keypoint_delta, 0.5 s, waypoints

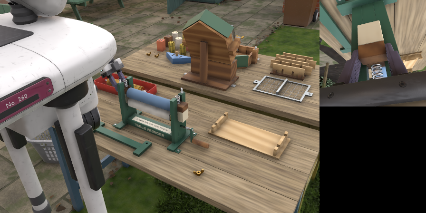R -222 668 1255, 40 87 -30, 59 0 81, 43. Base. Camera 1636, -3 53 85, 100 6 0

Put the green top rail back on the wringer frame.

R500500500488500483512500517 B500500500
